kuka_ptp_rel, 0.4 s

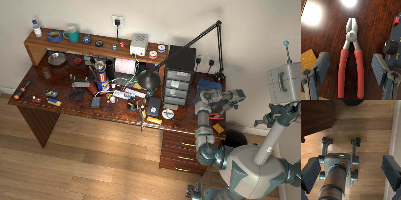R joints 101 39 -76 129 92 -100 85, 401 -115 187, 18 2 -98, 7 -100 -1, 96. L joints 104 15 -113 77 93 -104 165, 537 173 61, -17 54 -82, 96 29 -1, 70. Torso joints 249. Base. Camera -641 412 1560, 61 12 -78, 23 -97 3

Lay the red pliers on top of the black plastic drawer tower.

L: PTP_REL {A1 -3.23, A2 -4.28, A3 -3.44, A4 -5.97, A5 -1.79, A6 -3.24, A7 -0.86}
